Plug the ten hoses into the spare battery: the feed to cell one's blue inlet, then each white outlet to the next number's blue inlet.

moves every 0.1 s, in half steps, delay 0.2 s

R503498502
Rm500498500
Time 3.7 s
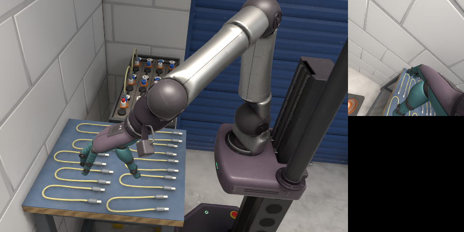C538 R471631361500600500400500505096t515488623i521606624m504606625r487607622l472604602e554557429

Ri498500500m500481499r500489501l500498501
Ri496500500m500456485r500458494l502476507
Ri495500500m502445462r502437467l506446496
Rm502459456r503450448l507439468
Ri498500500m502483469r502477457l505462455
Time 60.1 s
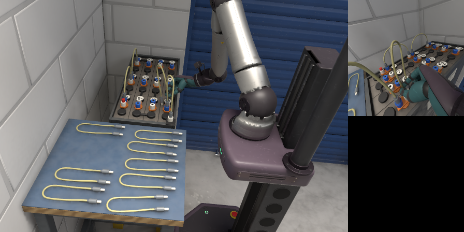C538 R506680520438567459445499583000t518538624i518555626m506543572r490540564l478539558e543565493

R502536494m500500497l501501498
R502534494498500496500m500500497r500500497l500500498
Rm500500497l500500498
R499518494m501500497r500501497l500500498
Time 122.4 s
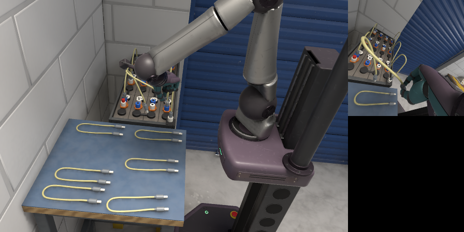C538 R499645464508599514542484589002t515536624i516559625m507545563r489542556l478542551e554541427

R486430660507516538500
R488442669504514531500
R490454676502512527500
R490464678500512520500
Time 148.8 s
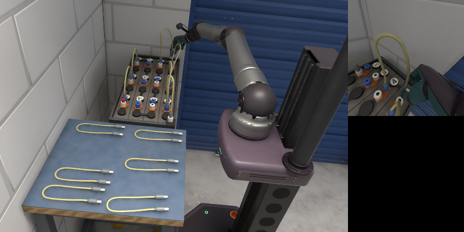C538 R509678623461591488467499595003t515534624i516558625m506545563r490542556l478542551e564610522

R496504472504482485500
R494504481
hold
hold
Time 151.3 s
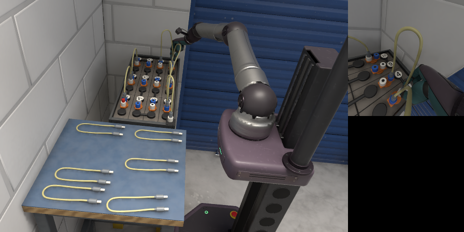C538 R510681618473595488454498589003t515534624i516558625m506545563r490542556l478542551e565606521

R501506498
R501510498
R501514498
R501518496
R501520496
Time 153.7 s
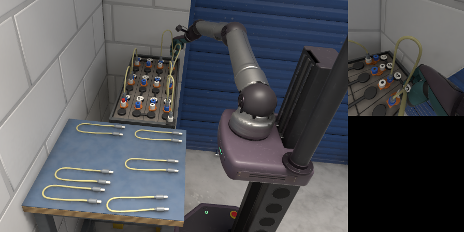C538 R510679619473595486454500589009t516530624i515562625m506545564r490541558l478541552e564606521

Rm500501504r500500502l501498503
Rt499504500i500495500m500500504r500500504l500500504
hold
R501500496i501495500l500501502
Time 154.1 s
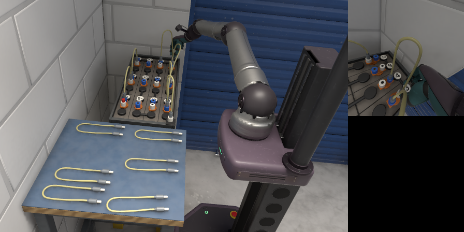C538 R510678619473595486454500589009t516530624i515563625m506544571r490540563l479538557e563606521

Rt500503500i501495500
Rt500503500i500495500
Ri500495500
R502500497t500503501i500494500
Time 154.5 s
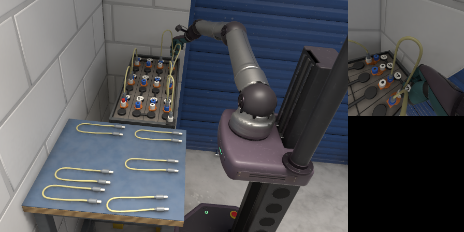C538 R510679618473595486454500589001t515535624i516557626m506544574r490540566l479539560e564605521

R502506497t500504500i500499499
R504516495t500505500i500500499
R502528494t500503499i500496499
R502540491t501510497i502489497m500500499r500500499l500500499
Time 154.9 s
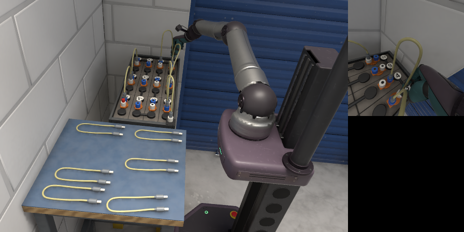C538 R510678618473595487454500589000t515536625i516554626m506544574r490540566l479539560e564605521

R503550490t501511496i502488496m500500497r500500498l500500498
R501554488t500513496i502487495r500500497l500500497
R502560487t500514496i502486495m500500497r500500497
R501558488t501514496i503485495m500500497r500500497l501501498
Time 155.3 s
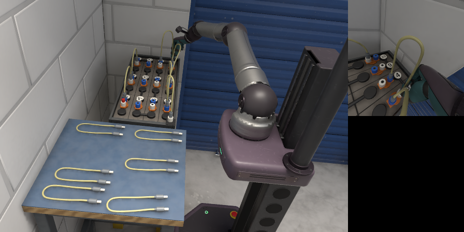C538 R510680618472595488455498589000t516535625i517553626m506544572r490540564l479539558e564606521

R501560486t501515495i503484494m500500497l501501498
R500556487t501516495i503482493m500500497r500501498l500501498
R498540489
R499522492t500518494i503481493m500500498r500501498l500501498
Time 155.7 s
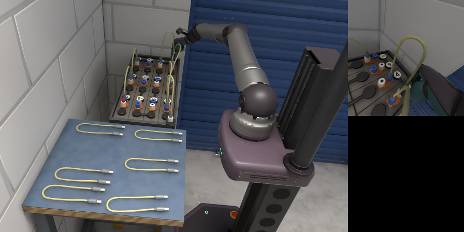C538 R510681619472595489455497589000t517536625i518553626m506544568r490540561l479540555e565607521

R499508494t501519493i504480492m500501498r499501498
R501498496t501520493i504479491m500501498l500501498
R500496497t501521492i504478490m500501498r500501498
R500496497t501522492i504476490m500500498r500501498
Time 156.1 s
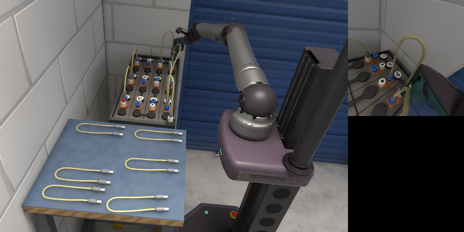C538 R510681618472595487455499589000t516536624i516553626m506544566r490541559l479541553e564607521

hold
hold
hold
R507492498501500498500i503477490r500501499l500500499
R514488498505500496500t500515495i502485494m500500502r500500501l501499501
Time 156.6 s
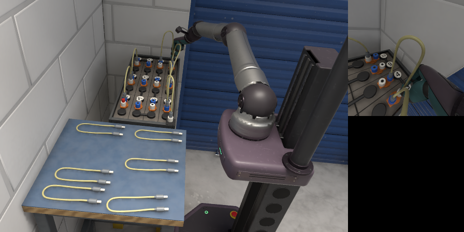C538 R510681619473595486454500589000t516536625i517553626m506545564r490542557l478542552e564606521

R521484496505500494500t499502498i499500498m500500506r500499504l501498504
R528478493506502492500t498493500i498510499r500498508l501498506
R534472488506504489500t498490500i498511499m500500506l500499504
R536470479505504486500i498511499m500500502r500499505
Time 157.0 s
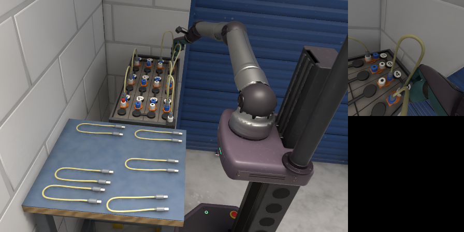C538 R511680618475596487454500589000t517537624i518555627m506544566r490542558l479540553e564604521

R538470466502506481500t500496500i499505500m500500502r500500502l500500502e507428475
R542466451500506477500i499501500m500500502
R548460431497510470500i500499500
R554456413494512465500
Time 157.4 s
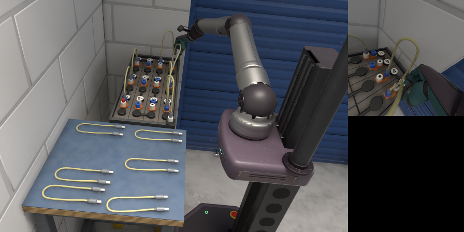C538 R516676616481598490456500590013t514528624i515566625m507544571r490540565l478539558e566596518

R554454398489514462500i500499500m500500501
R554454385486514459500
R552454371486516459500m500499501
R551458360486516459500
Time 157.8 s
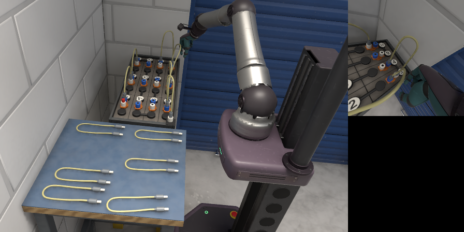C538 R524670605496599489462509592012t515528624i515566625m507544573r490541566l479539559e563579510

R543462350486514462500
R537468345488512463500
R529474336488510466500
R521480330491510468500
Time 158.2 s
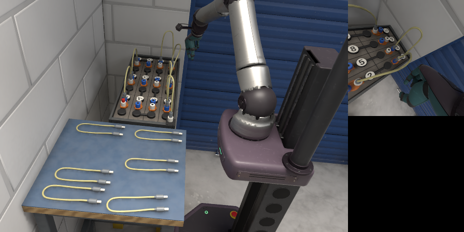C538 R532664585515597482472522594012t515528624i515566625m507543574r490541566l479539559e554563495

R513486324492508471500
R506492319494506475500
R499498319497504478500e493450384
R493502317497502480500
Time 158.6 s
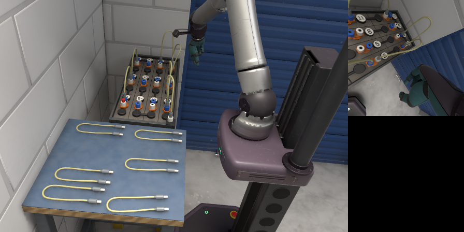C538 R536661560530592476482530594012t515528624i515566625m507543574r490541566l479539559e548553478

R488506318499500482500
R485508318499500484500
R481512320502498484500
R476516319504498485500
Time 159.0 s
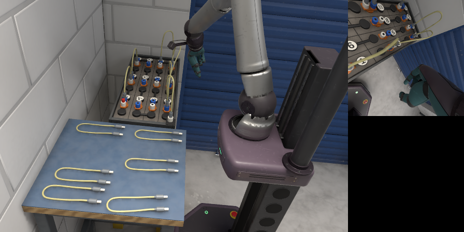C538 R536660533539588474487533594012t515528624i515566625m507543574r490541566l479539559e547545460

R472518321506498485500
R468520323506498485500
R464522325508498483500
R462526325509498484500
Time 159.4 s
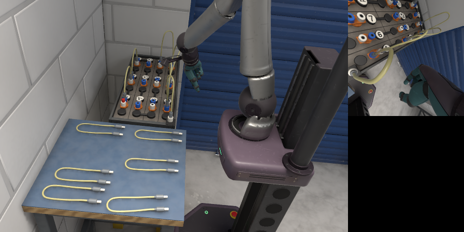C538 R533662509545586476488532594012t515528624i515566625m507543574r490541566l479539559e551541446

R456528326510498483500
R453530327512498484500
R449534329513498482500e421526458
R444536329513498482500
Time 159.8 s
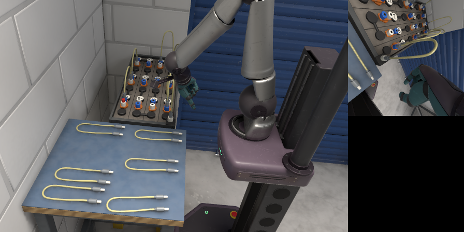C538 R527666479553583482490528595012t515528624i515566625m507543574r490541566l479539559e549541439

R441538330514498481500
R438540330514496481500
R436542329516496482500
R438544330516496482500
